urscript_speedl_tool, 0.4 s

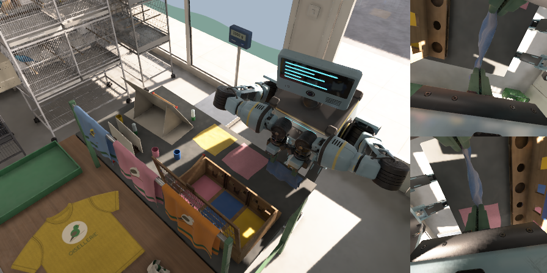R 329 1077 897, 0 100 -1, -69 -1 -72, 3. L 413 1075 816, 0 100 0, 68 0 73, 2. Base. Camera 1242, 0 72 70, 100 0 0

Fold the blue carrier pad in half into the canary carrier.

speedl(in_tool([0.000, 0.011, -0.095, 0.00, 0.00, 0.00]), a=5) # right
rq_move(243) # right
speedl(in_tool([-0.001, -0.010, -0.095, 0.00, 0.00, 0.00]), a=5) # left
rq_move(255) # left
set_base([0.000, 0.000, 0.000])
